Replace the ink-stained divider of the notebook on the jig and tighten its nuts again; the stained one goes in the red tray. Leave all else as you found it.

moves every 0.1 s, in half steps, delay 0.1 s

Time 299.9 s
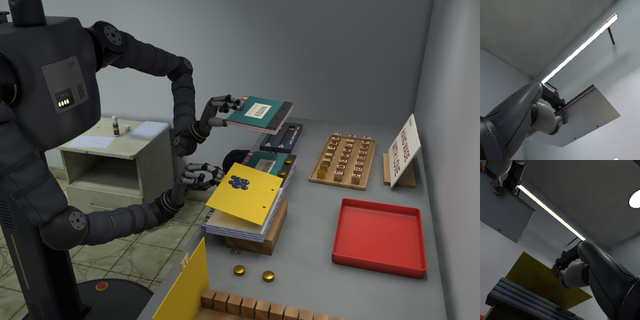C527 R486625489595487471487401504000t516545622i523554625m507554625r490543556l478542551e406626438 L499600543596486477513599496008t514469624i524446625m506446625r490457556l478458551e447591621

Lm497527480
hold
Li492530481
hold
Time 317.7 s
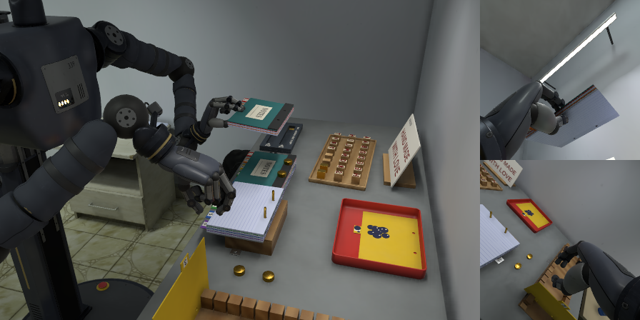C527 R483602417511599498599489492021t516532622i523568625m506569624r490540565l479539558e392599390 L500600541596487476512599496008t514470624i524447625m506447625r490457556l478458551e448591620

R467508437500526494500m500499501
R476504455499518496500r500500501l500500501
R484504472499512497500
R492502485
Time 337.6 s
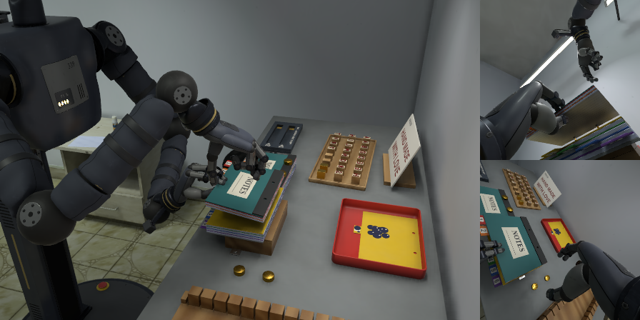C527 R497599444501600500596499529072t515503624i524590625m506591625r490540566l479539560e417597406 L488624480597494478506600499008t514470624i524448625m506447625r489457556l478458551e448625566

L500508500
L500506500
hold
L497500501
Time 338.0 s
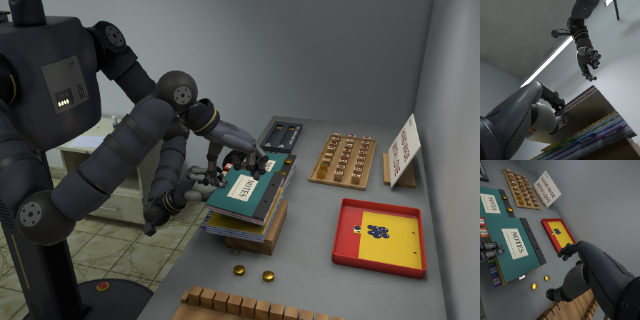C527 R497599444501600500596499529072t515503624i524590625m506591625r490540566l479539560e417597406 L488626480597494478506600499008t514470624i524448625m506447625r489457556l478458551e447625565

hold
hold
L500498500
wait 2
L500502500500500500500
L500506500502500501500
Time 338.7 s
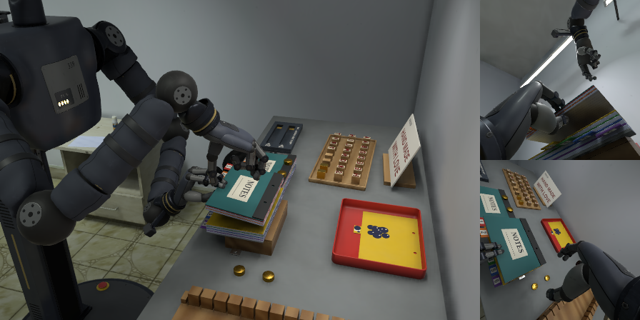C527 R497599444501600500596499529072t515503624i524590625m506591625r490540566l479539560e417597406 L488626480597494478505600499008t514470624i524448625m506447625r490457556l478458551e447625566

L500508500501500503500
L500510500501500503500
L500510500501500503500
L500510500501500503500
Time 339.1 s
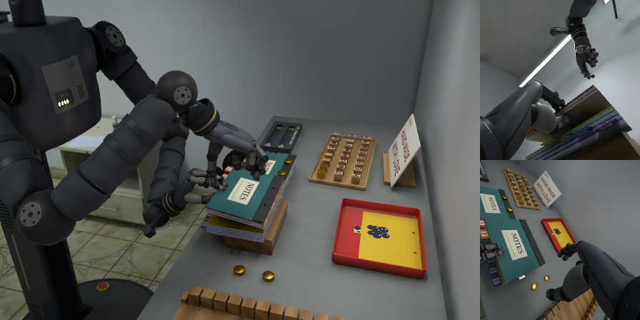C527 R497599444501600500596499529072t515503624i524590625m506591625r490540566l479539560e417597406 L488629480597497478503600500008t514470624i524448625m506447625r490457556l478458551e446626566

L499508502501500503500
L499506502m497525482
hold
hold
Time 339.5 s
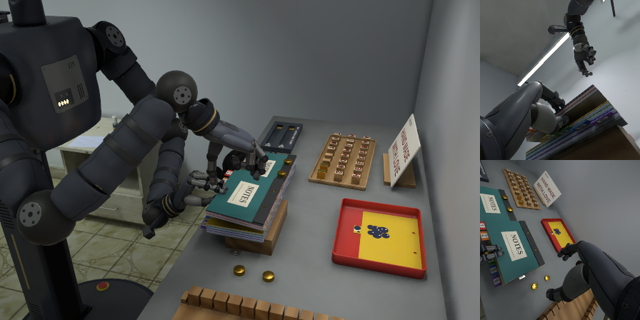C527 R497599444501600500596499529072t515503624i524590625m506591625r490540566l479539560e417597406 L488631480597499477501600501008t515471624i523448625m506448624r489457556l478458551e446626566

hold
L500498500501500504500
L500498500503500509500e506496506
L500498500505500510500
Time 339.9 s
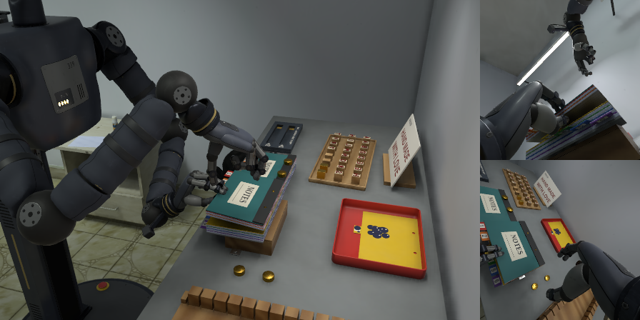C527 R497599444501600500596499529072t515503624i524590625m506591625r490540566l479539560e417597406 L488631480597502478498600501008t515471624i523448625m506448624r490457556l478458551e446626566

L500498500503500509500t505458480i494524486m498518488
Lt501484496i498508497m499506497
L501500498499500502500t500500499i500499500m500499500
L501498498499500502500t500501499i500497500m500497500
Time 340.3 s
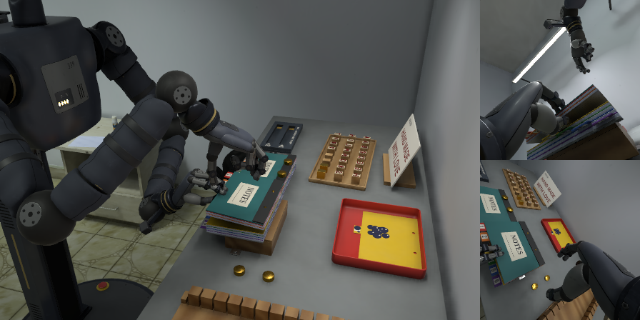C527 R497599444501600500596499529072t515503624i524590625m506591625r490540566l479539560e417597406 L488631480597508477493600503009t515473625i523448625m506449624r490457556l478458551e447625567

L503494499501500504500t500498499i500499500m501499500
L502494501500500506500t500499500i500498500m500498500
L500494500500500506500t500503500i500491501m500491501r500501502l500501501
L500494500502500507500t500509499i500482500m500482501r500502504l500501504
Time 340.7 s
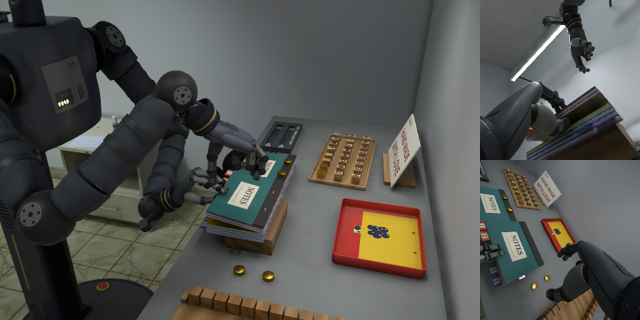C527 R497599444501600500596499529072t515503624i524590625m506591625r490540566l479539560e417597406 L488630480597511477489599503015t515476625i523446625m506446624r490457556l478458551e447625568

L499496502502500507500t500500499i500492500m500491501r501503505l500501503
L495498503500500506500t500504499i500489500m500489500r500501506l501501505
L488500505501500504500t500502500
L486498504t500507500i500490500m500491500r500500504l500500503
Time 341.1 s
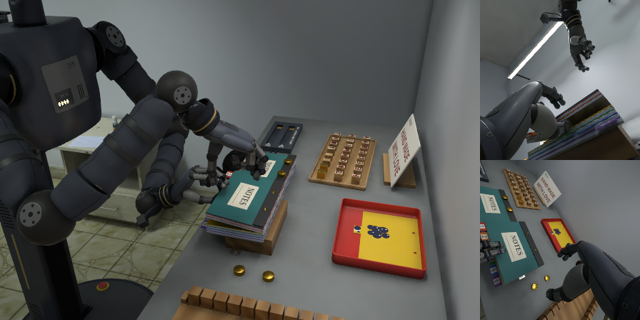C527 R497599444501600500596499529072t515503624i524590625m506591625r490540566l479539560e417597406 L487629480596516478484599504037t515482624i523430625m506430625r490459563l478460556e446625569

L486500504t500505500i500495500m500495500l500500502
L488502505t500508500i500494500m500494500r500500502
L486502504t500509500i500496500m500495500r500500502
L484498505t500510500i500495500m500495500l501500501
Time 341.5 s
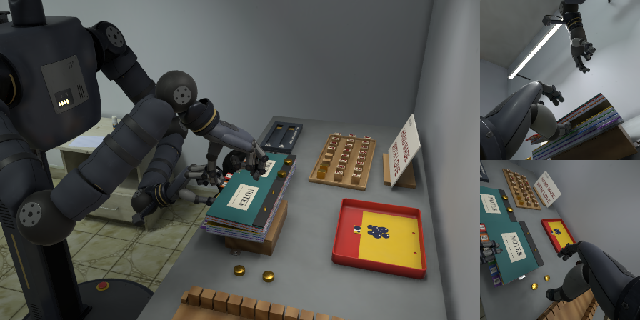C527 R497599444501600500596499529072t515503624i524590625m506591625r490540566l479539560e417597406 L484629481596516478484599504048t515486624i523422625m506422625r490459565l478460558e445626570

L481498507t500510500i500496500m500496500
L470496509t500505500i500496500m500497500
L464498516t500505500m500497500l500501501
L477504528499502502500t500500501
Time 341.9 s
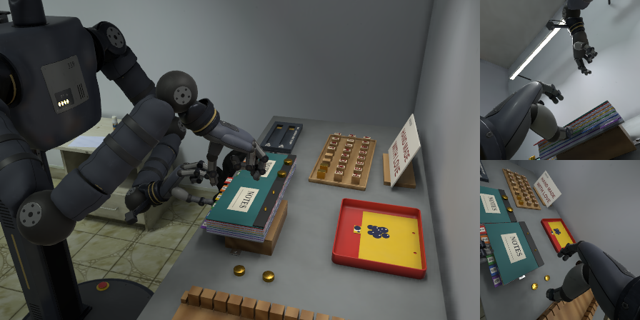C527 R497599444501600500596499529072t515503624i524590625m506591625r490540566l479539560e417597406 L479629482596517478484599504060t515493624i523418625m506418625r490459566l479460559e444627572

L494514540499504502500t500497500i500499500e503490539
L505522552499506502500t500496500e508484549
L507526559501506503500i500499500m500499500e506482556
L506528563501506503500i500499500
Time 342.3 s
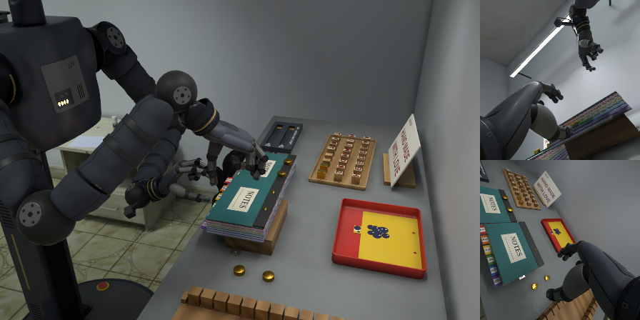C527 R497599444501600500596499529072t515503624i524590625m506591625r490540566l479539560e417597406 L478633493595519474482598505059t515491624i523417625m506417625r490459566l478461560e444624583

L504524560501506503500i500499500
L503520549
L504516535499502502500
L503508518
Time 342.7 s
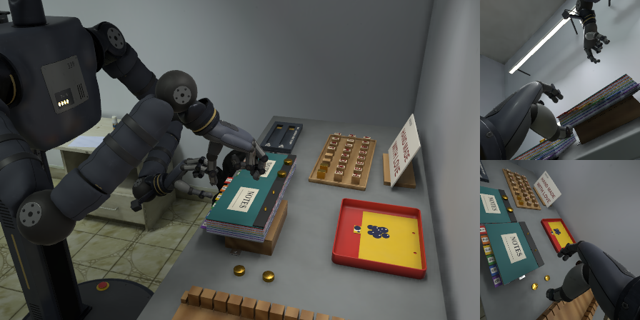C527 R497599444501600500596499529072t515503624i524590625m506591625r490540566l479539560e417597406 L479637503594520471481598506059t515491624i523416625m506416625r490459566l478461560e443621591

L500502506500502500500
hold
hold
hold
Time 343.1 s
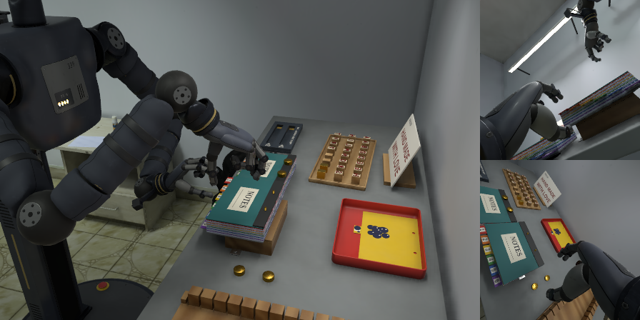C527 R497599444501600500596499529072t515503624i524590625m506591625r490540566l479539560e417597406 L479638505593520470481598506059t515490624i523416625m506416625r490459566l478461560e443620593

Rt500498500i499503500m500495499
Rt500493500i496508500m499474490
Rt500488499i493512499m499460473
Rt500487499i493512499m500462457
Ri498507499m500478460
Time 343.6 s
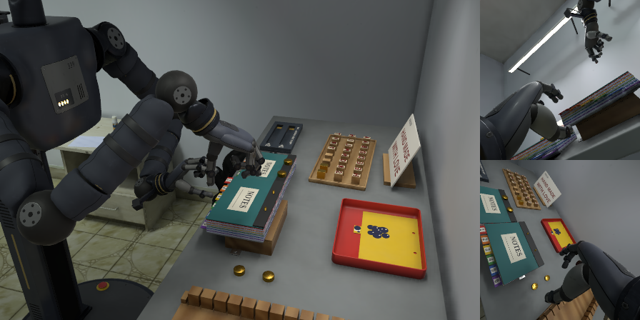C527 R497599444501600500596499529069t515495624i519601625m506558608r490540566l479539560e417597406 L479638505593520470481598506059t515490624i523416625m506416625r490459566l478461560e443620593

Ri498503499m500493478
Ri498500500m501498493
Rm500499497
hold
R500502500t501501500i500499500 L505502497
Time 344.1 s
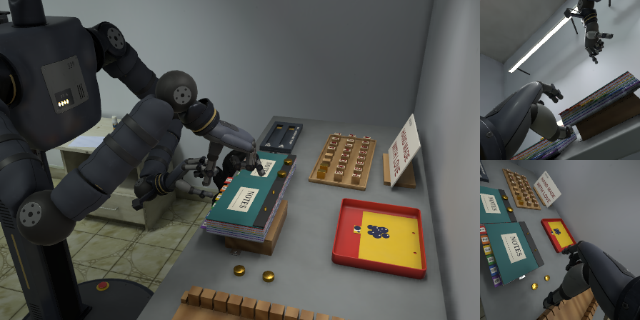C527 R497599444501600500596499529071t515488623i515605624m506544576r490540566l479539560e417597406 L479638505593520470481598506059t515490624i523416625m506416625r490459566l478461560e443620593

R503512497500502500500 L523504493
R508522494500504500500t500503501i500497501 L540508485
R511528493499506502500 L549510484
R513532492499508502500t500505501i499500500 L551508484e521494479
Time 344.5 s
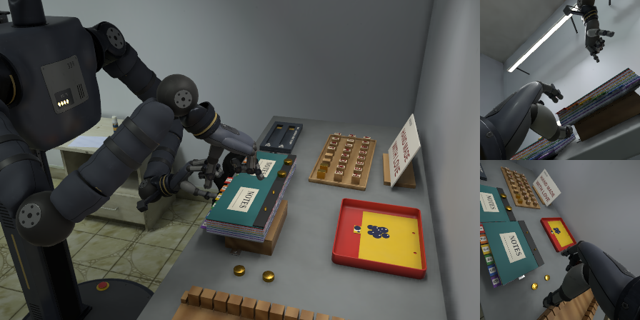C527 R498602443500600500596499528067t515490624i515600625m506543575r490540566l479539560e416599406 L485639503593520470481598506059t515490624i524416625m506416625r490459566l478461560e445620591

R513534492500508500500t500513502i500492502m500500499r500500499l500500499 L547504485
R513538492501508498500t500505500i500497500m501500500r499500500l501500500 L538500487t500498500i500501500
R512538489500508500500r499500500 L523500493t500492500i500504500m500503500r500500499l501500499
R512536489500508500500t500500499r500500501 L512500495t500496500m500504500l501500500
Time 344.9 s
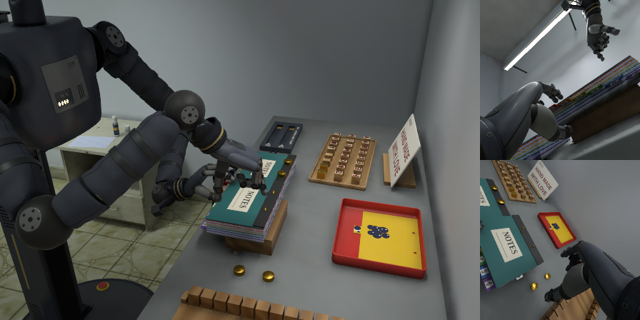C527 R501610441500600500598500522055t515499625i515595627m506543574r490540566l479539559e414602407 L494640500593520470481598506058t515490624i523416625m506416625r490459566l478461560e448619588

R513538492500508500500 Lt500486499i500507500m500507499r500500499l500500499
R515540492500508500500t500505500i500498498m499500500 Lt502473494i499514498m499513497r500500497l500500498
R516538490500508500500t500511501i500497500m499500499r500500499l500500499 Lt504458486i498522496m499521494
R514538490500508500500t500501500i500508498l499500500 Lt504462486r500500497l501499497
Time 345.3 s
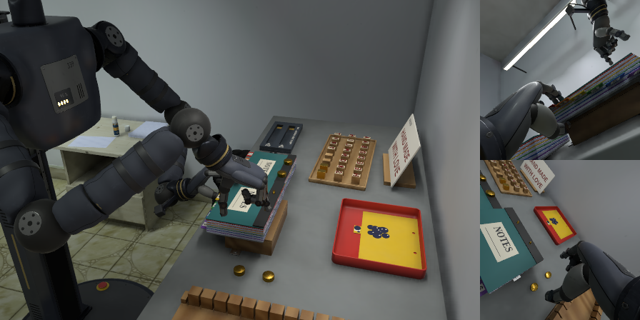C527 R503617439500600500599500517054t515500624i515594627m507543574r490540567l479539560e413604408 L495640500593520470481598506041t515480624i523425625m506424624r490459565l479461559e448619588

R514536490498508499500t500503500i500502499m500501500 Lt503468490i499516497m500514497r500500497
R513536492498508499500t500502500i500493499m500500501 Lt502472492i499513498m500511498l501499498
R513538492500508500500t500503500i500490500l501500500 Lt503467489i499516497m500513497r500500497l500500498
R514538490500508500500t500503500i500491500l501500500 Lt503468490i499514497m500512497l500500498
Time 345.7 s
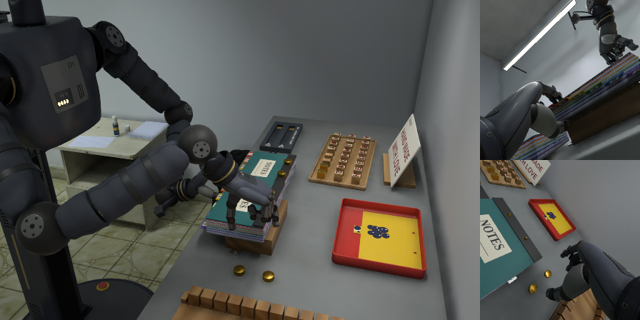C527 R507626437500600500600500510046t515506625i515590626m506544574r490540566l478539560e412607410 L495640500593520470481598506036t515478624i523427625m506427624r490459561l479460555e448619587

R514538490500508500500t500503500i500498500 Lt505455479i498522493m499519493r500499497l500500498
R514538490501508498500i500493500 Lt505459483i498520494m499517494r500499497l500499498
R514538490501508498500t500503500i500498500 Lt506453477i498524492m499521492l500499498
R514538490500508500500t500508500i500493500 Lt505456480i499522494m500519494r500499497l500499498
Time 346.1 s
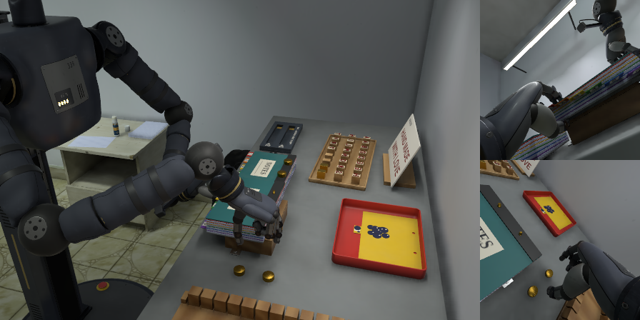C527 R509633435500600500600500505040t515509625i515585626m506543575r490540566l479539560e412608412 L495640500593520470481598506035t515478624i523427625m506428624r490458558l479460553e448619587

R515536492500508500500t500511499i501491499m500500498l500500499 Lt506453477i498523493m500520493
R515536492500508500500t500499499i500501499m500500499l500500499 Lt507450474i498525492m500522492r499499499l500499499
R511532491500508500500t500503500i500496500l500500501
R509526492500506500500t500502500i500495500l500500501
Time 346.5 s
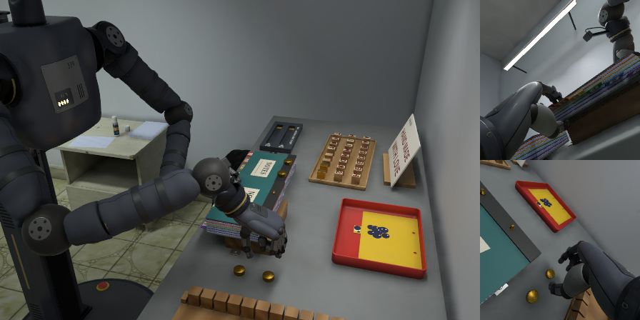C527 R513642433500600500600500498031t515515624i515578625m506543573r490540566l479539559e412610415 L495640500593520470481598506035t515478624i523428625m506428624r490457556l478459551e448619587

R506518494498504499500t501520497i502478496m500500499r500500498l500500499
R505512497t500503500i500498500m500500501r500500501l501500500
Rr500500501
R501502498l500500501 Lt506450473m499522491
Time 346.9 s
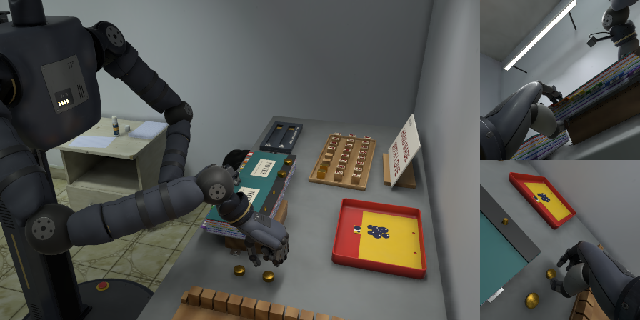C527 R514646432500600500600500495012t516527623i517564624m506543573r490540565l479539559e413611416 L495640500593519470481598506035t515478624i524428625m507428624r490457556l478458551e448619587

hold
Rt500499500
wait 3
Lt507450474
hold
hold
R501502498
hold
hold
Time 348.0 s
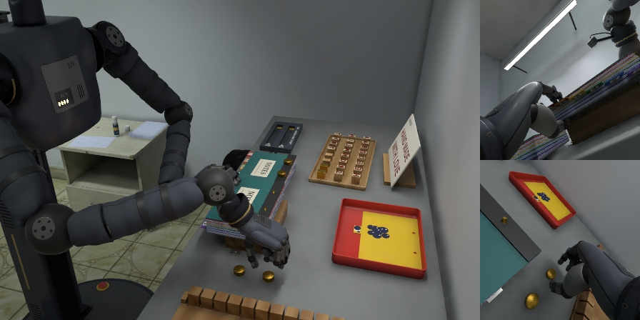C527 R514646432500600500600500496024t515519624i515574626m506543574r490540566l478539560e413611416 L495640500593519470481598506035t516477624i524428625m507428624r490457556l478458551e448619587

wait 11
Lm498522492
R502506501t500503500i500496500 Lt507450473
R502514501502502501500t500508499i500492499m500500498r500500498l501500498
R502524501t500502500i500497500m501500500r500500499l501500500
R502528501t500508499i500492498m500500499r500500499l500500499
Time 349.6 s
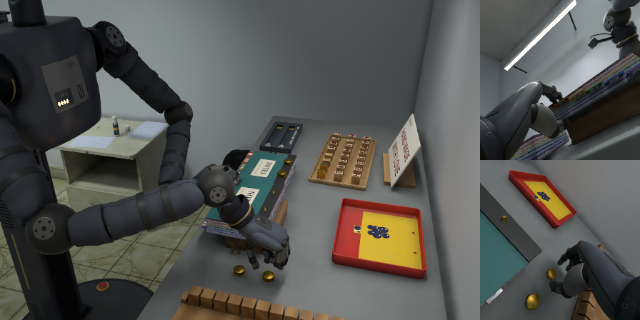C527 R514648432500600500600500495017t515524624i516569625m506543573r490540565l479539559e412611416 L495640500593519470482598506035t516477624i524428625m506428624r490457556l478458551e448619587

R500526500t500499500i500501500m500500501r500500501l500500501
R500518500
R500512500t500497501
hold
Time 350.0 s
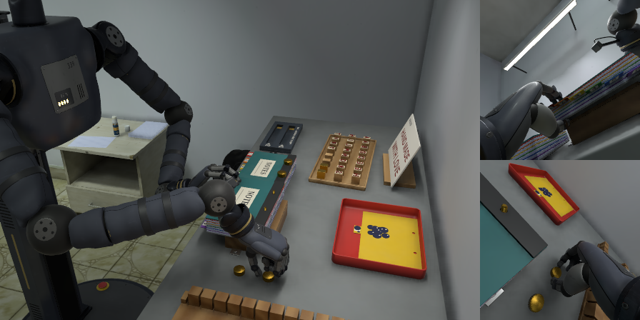C527 R514653432499600500600501495016t515524624i516569625m506543574r490540566l479539560e412612417 L495640500593519470482598506035t516477624i524428625m506428624r490457556l478458551e448619587

Ri499501500
Rt500504500i499497500
Rt500506500
Rt500506500i500496500
Rt500505500i500495500 Li497526492
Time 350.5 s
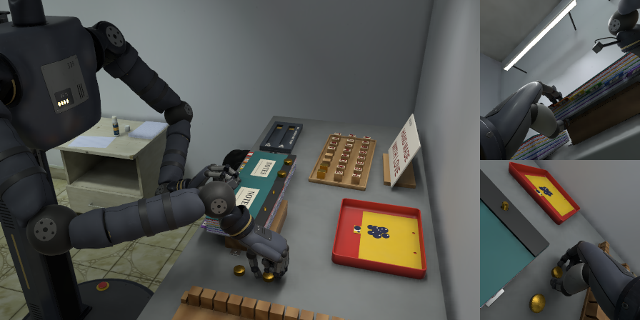C527 R514653432500600500600500495014t515526625i515568625m506543574r490540566l479539560e412612417 L495640500593519470482598506035t516477624i524428625m506428624r490457556l478458551e448619587

Rt500501500
Rt500506498i501495498m500500499r500500499l500500499
Rt501512496i502489496m500500497r500500497l500500497
Rt502518494i503485495l501500497
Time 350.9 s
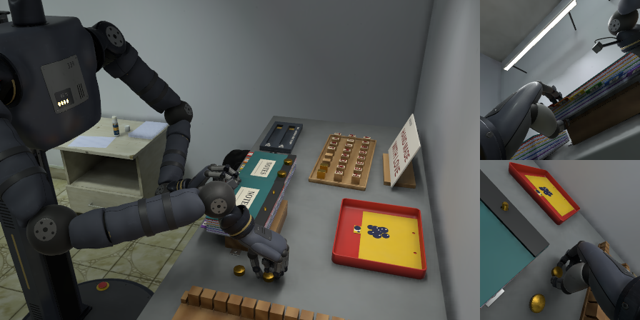C527 R514653432500600500600500495010t515529624i515565625m506543574r490540566l479539559e412612417 L495640500593519470482598506035t516477624i524427625m506428624r490457556l478458551e448619587

Rm500500497r500500497
Rt501516495m500500497r500500497l501501497
Rm500500497
Ri501484495m500500497r500500497
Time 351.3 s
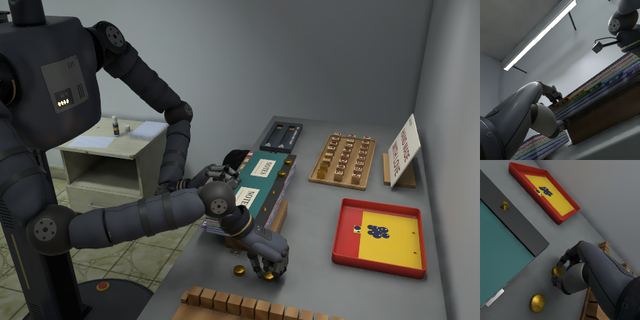C527 R514653432500600500600500495008t515531624i516565625m506543570r490540562l479540556e412612417 L495640500593519470482598506035t516477624i524427625m506428624r490457556l478458551e448619587

Rm500500497r500500497l500500498
hold
Rt503515495m500500497r500501497l500500498
hold
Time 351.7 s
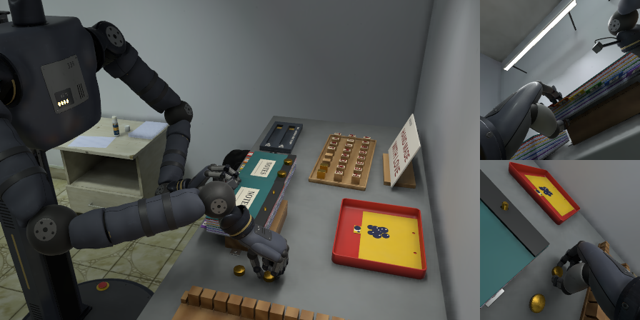C527 R514653432500600500600500495008t515531624i515565625m506543566r490540559l479540553e412612417 L495640500593519470482598506034t516477624i524427625m506428624r490457556l478458551e448619587

hold
R500472500500498500500t501515496m500501498r499501499l500501499
R499442502500492500500
R498416508500480500500
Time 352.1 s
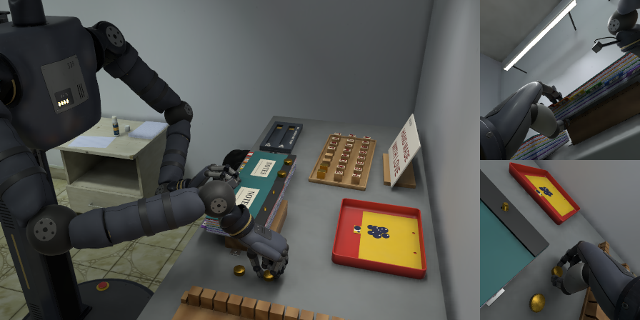C527 R514649432500600500600500496009t516531624i515565625m506544564r490541557l478541552e413611416 L495640500593519470482598506035t516477624i524427625m506428624r490457556l478458551e448619587

R493406515500468500500t501515495m500501499r500502499l500501499
R494402525500454500500
R494412538500444500500
R501434557502442501500
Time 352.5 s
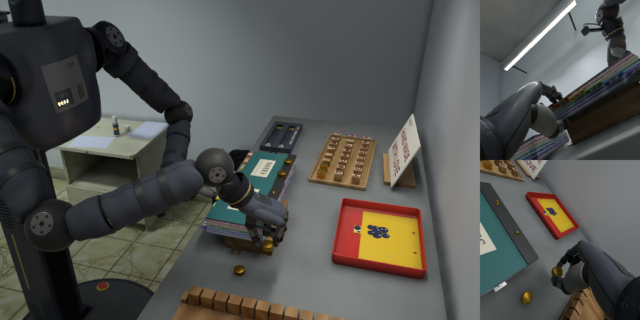C527 R513632435500600500598500518009t516531624i515565625m506545563r490543556l478542551e415605412 L495640500593519470482598506035t516477624i524427625m506428624r490457556l478458551e448619587

R508458576502444501500
R513480592499446502500 Lt506450473
R519492600500448500500
R520496605502450501500
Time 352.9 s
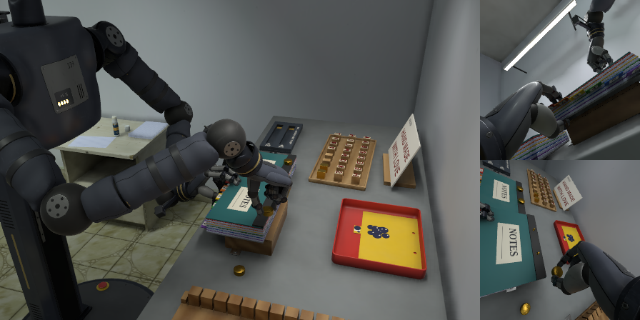C527 R515621454500600500579501561009t516531624i515565625m506545562r490543556l478542551e427597419 L495640500593519470482598506035t515477624i524427625m506428624r490457556l478458551e448619587

R520498605500452500500
R519498600500452500500
R516498591500456500500
R512498569500468500500e532460546 Lt507450473
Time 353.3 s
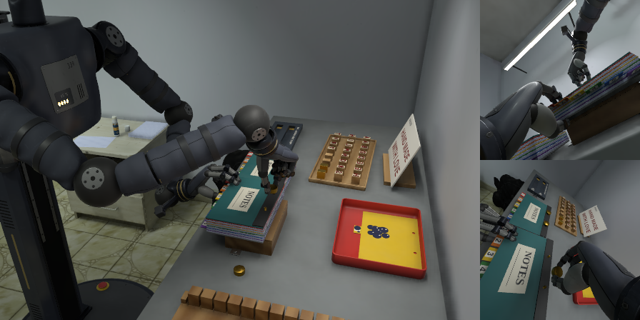C527 R519621473499600500556501583009t516531624i515565625m506545562r490543556l478542551e435592430 L495640500593519470482598506035t515477624i524427625m506428624r490457556l478458551e448619587

R508498542501480498500e523466522
R505498516501490498500 Li497526491
hold
hold
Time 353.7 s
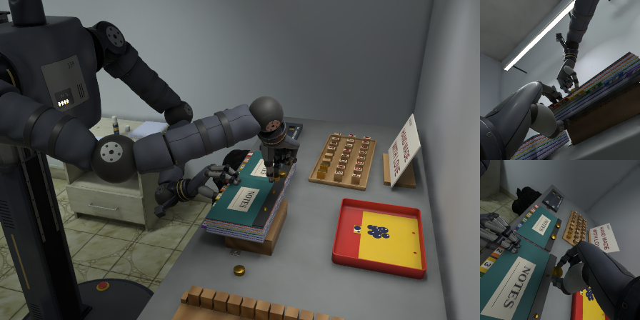C527 R520620484500600500540501591009t516531624i515565625m506545562r490543556l478542551e440585437 L495640500593519470482598506035t515477624i523427625m506428624r490457556l478458551e448619587

L503498499
Lm500522492
hold
R500500500
hold
hold
hold
Li498526492
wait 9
R499516497e497504495
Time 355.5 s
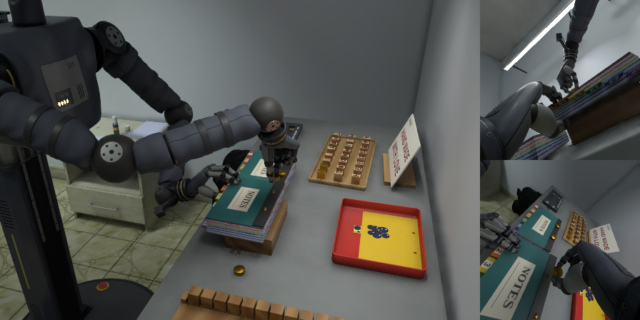C527 R520621484500600500541500591009t516531624i515565625m506545562r490543556l478542551e440585437 L495640500593519470482598506035t515477624i523427625m507428624r490457556l478458551e448619587

R499532497502500501500e497502491
R499536496e497504491
R501528498e496502492
R500522500e499502496
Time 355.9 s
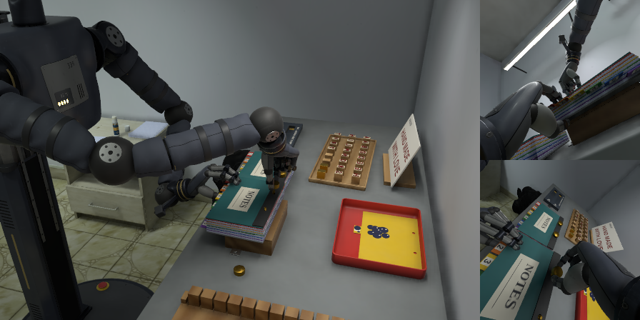C527 R520627484500600500541500591009t516531624i515565625m506545562r490543556l478542551e439586435 L495640500593519470482598506035t515477624i523427625m507428624r490457556l478458551e448619587

R500514500e499500497
R501508498
R499508497t500515495
hold
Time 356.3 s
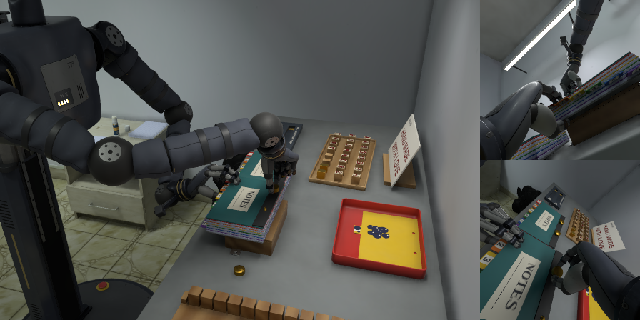C527 R520629483500600500541500591009t515531624i515565625m506545562r490543556l478542551e439586435 L495640500593519470482598506035t515477624i523427625m507428624r490457556l478458551e448619587

hold
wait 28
R502502501500522500500
R502502501500548500500
R501502498500570500500t502516496
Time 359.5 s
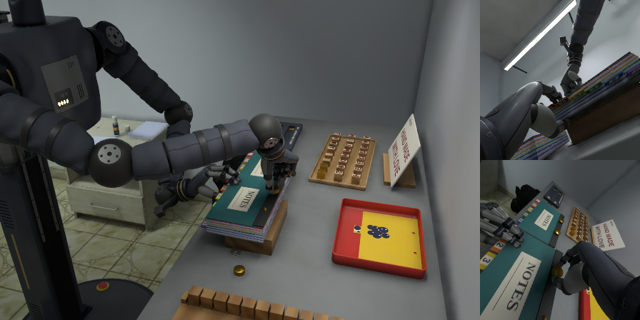C527 R520629484500600500551500586009t514530624i515564625m506545562r490543556l478542551e437589432 L495640500593519470482598506035t515477624i523427625m507428624r490457556l478458551e448619587

R501502498500584500500
R502502501500590500500
R500502500500592500500
R501502498500598500500
